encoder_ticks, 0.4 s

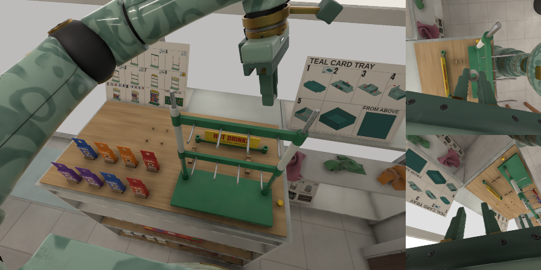R joints 113 69 -71 86 -122 134 -82, 444 -405 513, 28 31 -91, -84 53 -7, 30. L joints 93 8 -69 83 137 -117 8, 433 -55 382, -10 -30 -95, -95 31 0, 17. Torso joints 444. Base. Head 12 50. Camera 110 16 618, 63 13 -77, 21 -98 0
3338,2830,1239,3028,662,3572,1114,30,3109,2141,1266,2989,3607,714,2140,17,444,0,0,2048,2184,2616

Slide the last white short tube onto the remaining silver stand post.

3337,2829,1240,3028,662,3572,1115,30,3194,2016,1261,2907,3641,729,2190,0,444,0,0,2048,2184,2616
